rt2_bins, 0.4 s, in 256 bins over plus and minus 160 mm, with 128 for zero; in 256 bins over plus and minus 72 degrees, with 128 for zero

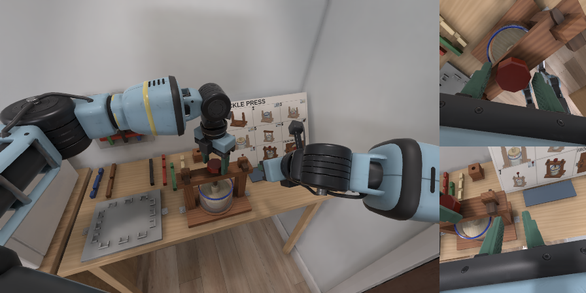R 531 -37 229, 63 34 -70, 48 -88 0, 30. L 530 118 200, 0 0 -100, -46 -89 0, 64. Base. Camera 160 19 591, 75 17 -64, 22 -98 0

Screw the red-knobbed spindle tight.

0 128 128 128 128 128 128 186 124 127 153 128 128 128 106 128 128 128
